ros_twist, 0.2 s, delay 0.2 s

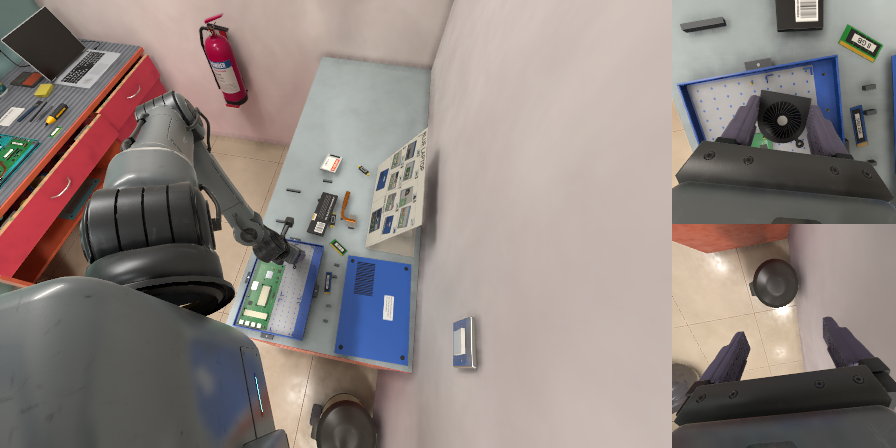R 114 -223 160, 12 4 -99, 87 -49 9, 94. L 159 437 70, 26 22 -94, 63 -78 0, 60. Base. Head 70 63. Camera 181 60 961, 15 43 -89, 94 -33 0

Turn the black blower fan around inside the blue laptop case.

right_twist: {linear: {x: 0.000, y: 0.000, z: 0.000}, angular: {x: 0.00, y: 0.00, z: 0.00}}
right_gripper: {position: 0.094}
left_twist: {linear: {x: -0.023, y: 0.024, z: 0.001}, angular: {x: -0.01, y: -0.01, z: 0.74}}
left_gripper: {position: 0.051}
cmd_vel: {linear: {x: 0.000, y: 0.000}, angular: {z: 0.00}}
head: {pan: 0.00, tilt: 0.00}
